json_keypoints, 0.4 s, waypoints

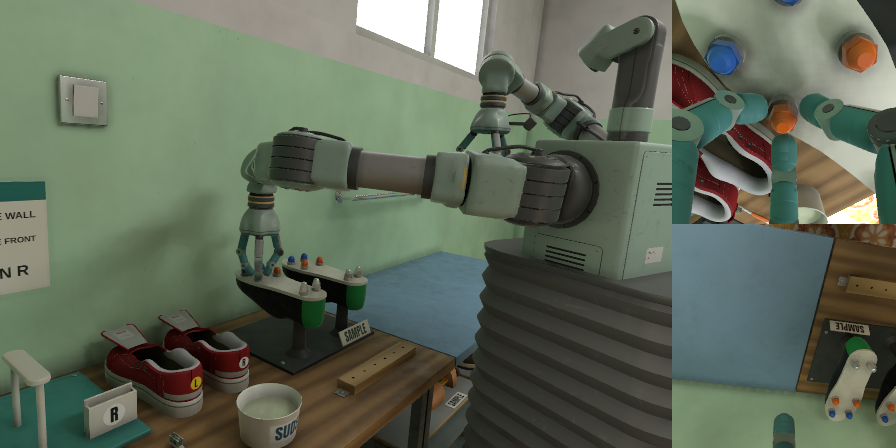R 379 -59 444, 0 0 -100, 0 100 0, 142, tips 0 -82 147, 71 41 147, -71 41 147. L 552 457 183, 0 0 -100, 12 -99 0, 25, tips 0 20 147, 18 -10 147, -18 -10 147. Base. Camera -408 834 483, 84 -51 -17, -50 -86 6
{"right": {"points": [379.1, -58.6, 563.8, 378.8, -139.8, 444.0, 378.8, 22.3, 443.7], "thumb": [0.0, -81.8, 146.7], "index": [70.7, 40.8, 146.7], "middle": [-70.7, 40.8, 146.7]}, "left": {"points": [552.3, 457.4, 303.3, 555.1, 434.7, 183.4, 549.8, 479.2, 183.2], "thumb": [0.0, 20.1, 146.8], "index": [17.8, -10.4, 146.6], "middle": [-17.6, -10.1, 147.3]}, "base": [0.0, 0.0, 0.000]}

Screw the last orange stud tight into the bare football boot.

{"right": {"points": [379.0, -58.7, 563.8, 378.9, -139.8, 443.8, 378.8, 22.3, 443.7]}, "left": {"points": [552.4, 456.4, 303.3, 574.1, 448.5, 183.3, 531.1, 463.8, 183.2], "thumb": [0.0, 20.0, 146.8], "index": [18.3, -10.1, 146.9], "middle": [-17.8, -10.2, 146.3]}, "base": [0.1, 0.0, 0.000]}
